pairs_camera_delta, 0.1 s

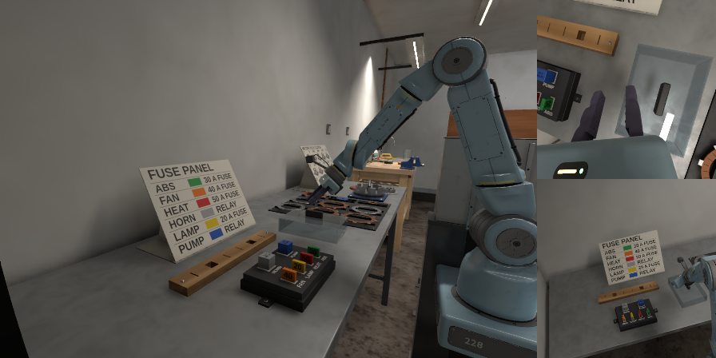R 137 61 844, -69 71 16, 7 -15 99, 32. Base. Camera 323, 2 -99 -16

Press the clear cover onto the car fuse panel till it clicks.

position x=+19 y=-2 z=+37 rotation rx=-0.9 ry=+14.9 rz=-1.0 | base forward=+0 left=+0 turn_left=+0.0
